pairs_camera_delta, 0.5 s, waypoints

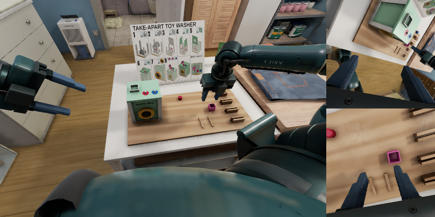R 200 -47 591, 1 55 84, 99 -10 6, 46. L -239 -23 365, 60 26 76, 64 -72 -27, 76. Base. Head -29 49. Camera 524, 0 -66 -75

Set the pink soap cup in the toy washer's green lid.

R: position x=+33 y=+8 z=+37 rotation rx=-7.9 ry=+0.9 rz=+1.2 | L: position x=-68 y=+44 z=-53 rotation rx=-0.2 ry=+0.2 rz=+0.2 grip=+34 | base forward=+0 left=+0 turn_left=+0.0
